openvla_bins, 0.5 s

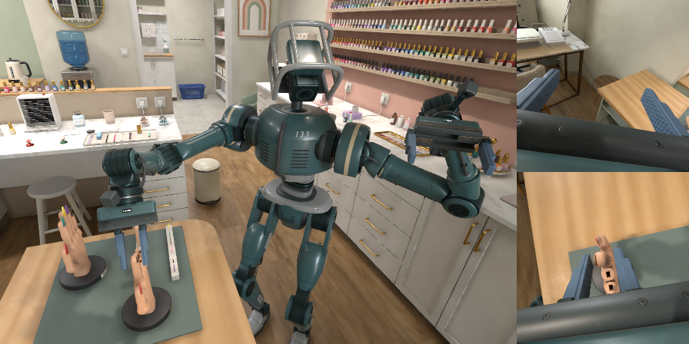R -259 187 606, 16 99 -7, -94 13 -31, 30. L 343 -19 519, -37 61 -71, -93 -18 33, 110. Base. Camera 652, 3 -89 -46

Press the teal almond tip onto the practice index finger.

127 126 133 128 128 128 79 128 128 128 128 128 128 255 128 128 128
